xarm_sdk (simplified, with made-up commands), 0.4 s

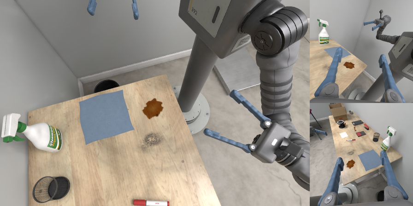R 424 -80 1228, 50 69 -52, 84 -54 10, 124. L 309 345 1136, 33 -94 -7, -92 -34 18, 124. Camera 559 390 1583, -21 -35 -91, -85 52 0
right.set_servo_cartesian([424.4, -80.3, 1227.8, 169.5, -58.2, 66.2])
right.set_gripper_position(850)
left.set_servo_cartesian([309.5, 344.8, 1135.7, 110.8, -78.7, -1.0])
left.set_gripper_position(850)

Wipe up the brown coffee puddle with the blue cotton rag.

right.set_servo_cartesian([455.5, -41.0, 1169.1, 177.9, -53.1, 42.9])
left.set_servo_cartesian([309.5, 344.9, 1135.7, 110.7, -78.7, -0.9])
